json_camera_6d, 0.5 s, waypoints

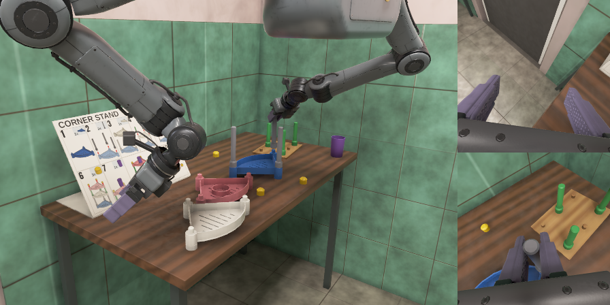R 180 -139 1515, -33 38 87, 91 -12 40, 21. L -235 110 822, -72 65 24, 4 -31 95, 94. Base. Camera 1245, 1 -95 -31
{"right": {"position": [0.180, -0.139, 1.515], "rotation": [-0.259, -0.916, 0.305, 0.909, -0.125, 0.398], "gripper": 0.021}, "left": {"position": [-0.235, 0.110, 0.822], "rotation": [-0.689, -0.696, -0.202, 0.036, -0.311, 0.950], "gripper": 0.094}, "base": [0.000, 0.000, 0.000]}

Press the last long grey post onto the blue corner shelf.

{"right": {"position": [0.181, -0.127, 1.518], "rotation": [-0.260, -0.916, 0.306, 0.909, -0.125, 0.398], "gripper": 0.000}, "left": {"position": [-0.235, 0.110, 0.822], "rotation": [-0.689, -0.696, -0.202, 0.036, -0.311, 0.950], "gripper": 0.094}, "base": [0.000, 0.000, 0.000]}
